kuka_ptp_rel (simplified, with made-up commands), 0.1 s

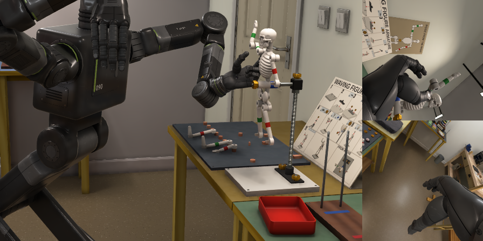R joints 157 67 -113 101 -102 115 -103, 406 -457 428, 0 0 -100, 50 -86 0, 96, tips 15 -12 123, 21 106 124, 4 106 125, -13 107 122, -28 104 102. L joints 117 53 -147 129 -52 -100 -103, 480 235 361, 46 -49 74, -77 -63 7, 37, tips 15 -20 124, 24 -72 126, 6 -73 126, -10 -40 66, -21 -39 59. Torso joints 226. Base. Camera 1025 -1501 617, -40 88 -25, 91 42 3

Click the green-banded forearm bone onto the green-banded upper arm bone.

R: PTP_REL {A1 -0.07, A2 0.05, A3 -0.05, A4 0.07, A5 -0.02, A6 -0.06, A7 0.05}
L: PTP_REL {A1 -0.64, A2 1.08, A3 2.11, A4 -0.01, A5 -0.75, A6 1.75, A7 -0.95}
L: GRIP(30.4)
